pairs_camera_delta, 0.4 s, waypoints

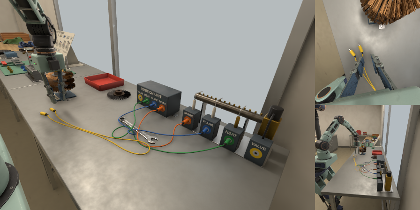R -435 -35 726, -4 89 45, 59 -34 73, 28. Base. Camera 390, 5 -89 -45

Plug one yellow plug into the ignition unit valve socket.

position x=-30 y=+9 z=+1 rotation rx=+0.5 ry=-4.2 rz=-1.6 | base forward=+0 left=+0 turn_left=+0.0
